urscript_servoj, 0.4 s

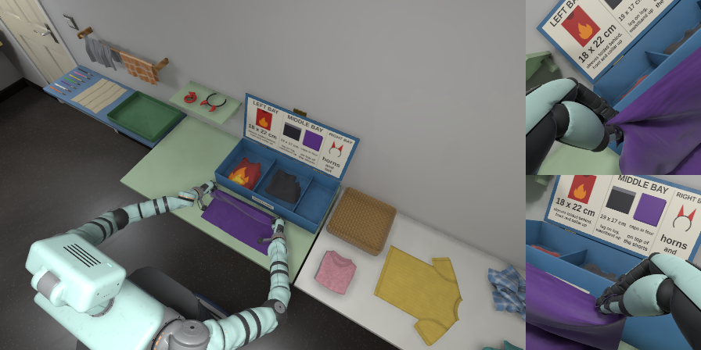R joints 42 39 -61 62 119 2 -24, 610 -179 129, 32 53 -78, 92 0 38, 0, tips 12 39 105, 19 41 105, 3 38 105. L joints 36 27 -45 71 7 -44 76, 612 161 129, 38 -8 -92, -93 0 -38, 0, tips 8 -41 102, 18 -42 104, 2 -45 105. Torso joints 403. Base. Camera 87 -422 1385, 48 28 -83, 51 -86 1
servoj([0.7275, 0.6766, -1.0615, 1.0766, 2.0785, 0.0366, -0.4275]) # right
rq_move(255) # right
set_thumb([0.012, 0.039, 0.105]) # right
set_index([0.019, 0.041, 0.105]) # right
set_middle([0.003, 0.038, 0.105]) # right
servoj([0.6324, 0.4767, -0.7818, 1.2459, 0.1272, -0.7604, 1.3245]) # left
rq_move(255) # left
set_thumb([0.008, -0.041, 0.102]) # left
set_index([0.018, -0.042, 0.104]) # left
set_middle([0.002, -0.045, 0.105]) # left
set_torso([0.403])
set_base([0.000, 0.000, 0.0000])

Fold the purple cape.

servoj([0.4531, 0.5204, -0.6337, 1.1152, 1.9032, -0.1025, -0.6339]) # right
set_thumb([0.017, 0.071, 0.086]) # right
set_index([0.014, 0.018, 0.092]) # right
set_middle([0.004, 0.027, 0.099]) # right
servoj([0.4910, 0.4478, -0.7488, 1.3001, -0.1512, -0.7025, 1.4389]) # left
set_thumb([0.017, -0.064, 0.088]) # left
set_index([0.016, -0.024, 0.095]) # left
set_middle([0.004, -0.035, 0.099]) # left
